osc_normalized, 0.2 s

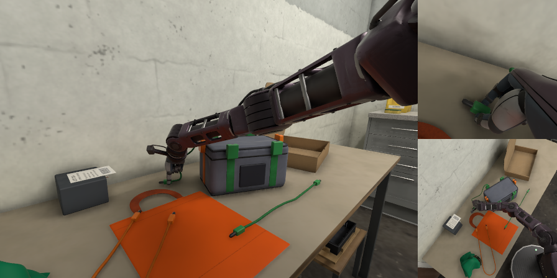R 468 -635 12, 14 2 -99, 25 -97 1, 4, tips 13 26 104, 14 48 105, 6 38 53, -8 36 48, -18 35 43. Base. Camera 282 22 314, 7 -97 -22, -100 -8 1

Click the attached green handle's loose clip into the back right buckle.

[0.005, 0.015, -0.005, 0.033, -0.206, -0.206, 1.00, -0.006, -0.011, 0.007, -0.005, 0.015, 0.003, 0.000, -0.001, 0.008, 0.000, 0.000, 0.000, 0.000, 0.000, 0.000, 0.000, 0.000, 0.000]
